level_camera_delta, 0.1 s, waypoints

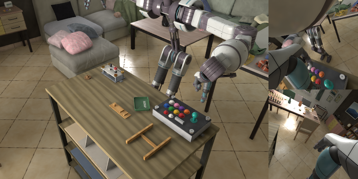R -309 550 1866, 1 100 0, -97 1 -25, 119, tips 21 -14 152, 30 130 154, 6 130 155. L 345 715 928, 0 100 0, 8 0 -100, 46, tips 21 -12 153, 22 -103 155, 8 -55 93. Base. Camera 1862, 0 60 80, 100 0 0

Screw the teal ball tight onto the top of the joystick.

done
